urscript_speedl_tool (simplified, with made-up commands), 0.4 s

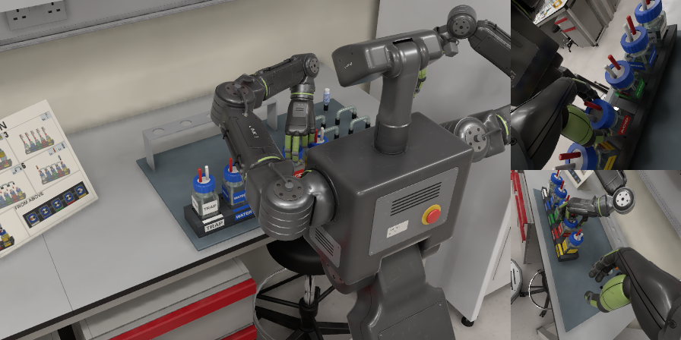R 369 754 1324, -1 100 0, -97 -1 26, 24, tips 15 27 124, 24 66 125, 6 66 126, -10 40 66, -22 39 60. L 87 895 1267, 1 100 0, 14 0 99, 48, tips 16 -15 124, 24 -78 125, 6 -77 125, -10 -43 56, -22 -42 51. Base. Camera 1038, -1 60 80, 100 2 0

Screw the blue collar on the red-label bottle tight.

right: speedl(in_tool([0.001, 0.000, 0.000, 0.00, 0.00, 0.00]), a=5)
right: rq_move(191)
right: set_thumb([0.000, 0.000, 0.000])
right: set_index([0.000, 0.000, 0.000])
right: set_middle([0.000, 0.000, 0.000])
right: set_ring([0.000, 0.000, 0.000])
right: set_little([0.000, 0.000, 0.000])
left: speedl(in_tool([0.000, -0.001, 0.000, 0.00, -0.01, 0.08]), a=5)
left: rq_move(168)
left: set_thumb([-0.005, -0.002, 0.000])
left: set_index([0.000, 0.000, 0.000])
left: set_middle([0.000, -0.001, 0.003])
left: set_ring([0.000, 0.000, 0.000])
left: set_little([0.000, 0.000, 0.000])
set_base([0.000, 0.000, 0.000])
